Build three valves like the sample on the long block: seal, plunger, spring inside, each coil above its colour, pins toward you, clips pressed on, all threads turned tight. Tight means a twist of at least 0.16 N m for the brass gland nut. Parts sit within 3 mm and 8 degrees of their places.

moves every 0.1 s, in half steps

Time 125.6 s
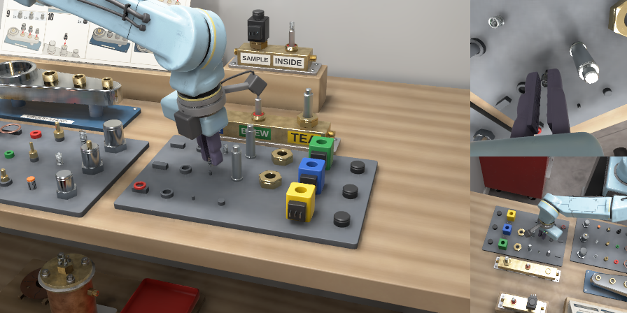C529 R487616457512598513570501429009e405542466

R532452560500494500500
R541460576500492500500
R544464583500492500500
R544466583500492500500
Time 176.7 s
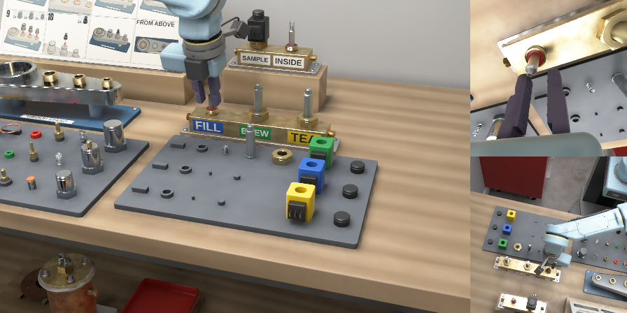C529 R486610491509598517589500454019e403542467

R520518438509522495500
R524522438511526493500
R528522437511526493500
R524520446509522495500e510510499
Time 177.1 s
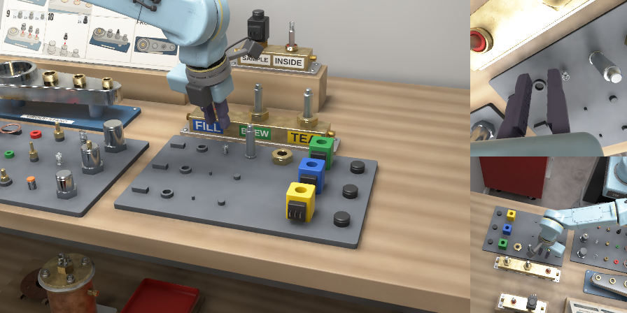C529 R490615477517596522579500439019e404541466

R516516463506514497500
R508510481
hold
hold
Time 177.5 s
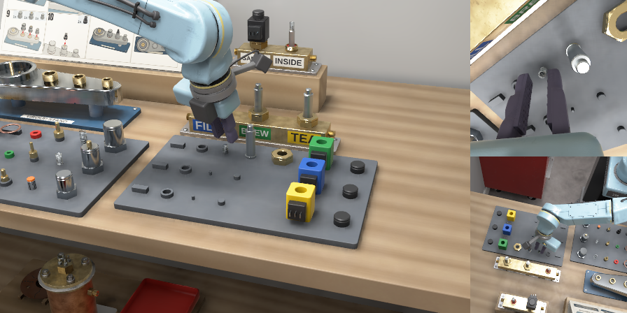C529 R493617472520595523575501434019e406542466

R500500500
hold
R500506500
R500516502
R500522502
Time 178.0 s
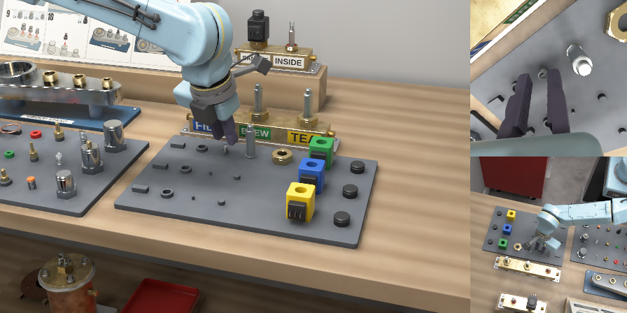C529 R493618472520595523575501434019e406543466

R498518502
R496512502
R496508504
hold
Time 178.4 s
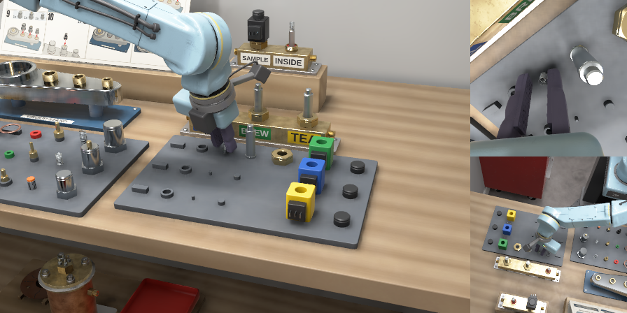C529 R492621472520595523575501434019e406545467

R500502502
R500502500500500500490
hold
hold
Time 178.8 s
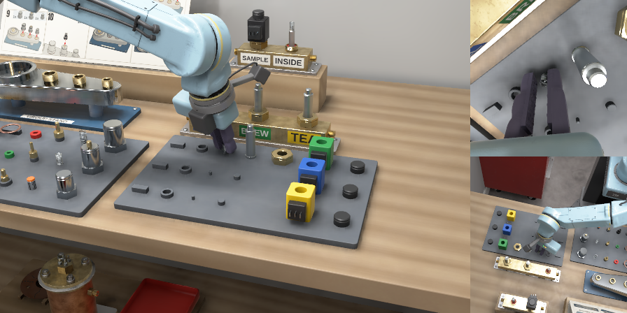C529 R492622473520595523575501434010e406545467

hold
R500500500500500500497
hold
hold
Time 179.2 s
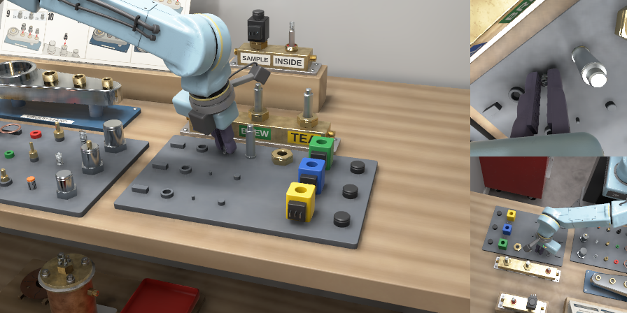C529 R492622473520595523575501434009e406545467

hold
R500488500
R498474502
R494456516
